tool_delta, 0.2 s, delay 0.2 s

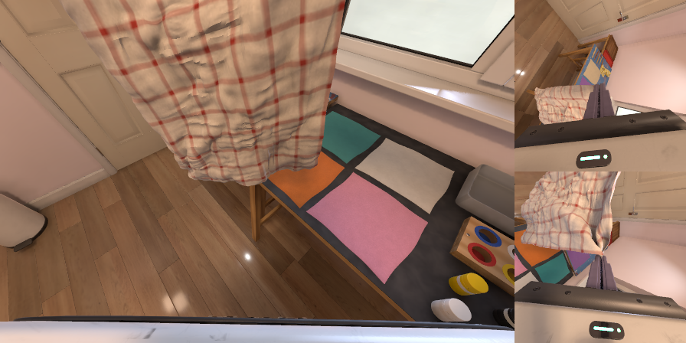R 97 -93 313, -29 57 76, -17 -82 55, 2. L -263 -92 317, 1 57 82, 1 -82 57, 2. Base. Camera 1304, 0 77 63, 100 0 0

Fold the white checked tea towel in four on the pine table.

R500500500500500500498 L500500500500500500503 B500500500
